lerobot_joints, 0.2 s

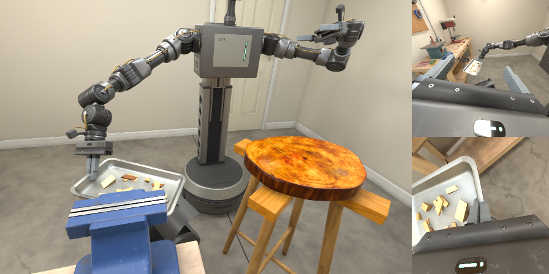R joints 50 52 -33 42 -47 -19 -106, 663 -669 797, 60 -12 -79, -38 -91 -15, 3. L joints 72 54 -39 108 -42 36 -112, 514 169 1259, 9 -99 -7, -94 -6 -34, 110. Torso joints 701. Camera 1298 -463 1264, -85 25 -47, 25 97 5
{"right_j1.pos": 49.6, "right_j2.pos": 51.6, "right_j3.pos": -32.9, "right_j4.pos": 41.5, "right_j5.pos": -47.0, "right_j6.pos": -18.5, "right_j7.pos": -105.6, "right_grip.pos": 2, "left_j1.pos": 72.2, "left_j2.pos": 53.9, "left_j3.pos": -38.6, "left_j4.pos": 108.4, "left_j5.pos": -42.4, "left_j6.pos": 35.5, "left_j7.pos": -111.7, "left_grip.pos": 100, "t1.pos": 700.7}

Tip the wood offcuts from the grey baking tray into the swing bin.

{"right_j1.pos": 46.8, "right_j2.pos": 52.3, "right_j3.pos": -34.2, "right_j4.pos": 35.9, "right_j5.pos": -40.2, "right_j6.pos": -13.9, "right_j7.pos": -109.5, "right_grip.pos": 0, "left_j1.pos": 72.1, "left_j2.pos": 54.0, "left_j3.pos": -38.5, "left_j4.pos": 108.5, "left_j5.pos": -42.3, "left_j6.pos": 35.5, "left_j7.pos": -111.7, "left_grip.pos": 100, "t1.pos": 700.9}
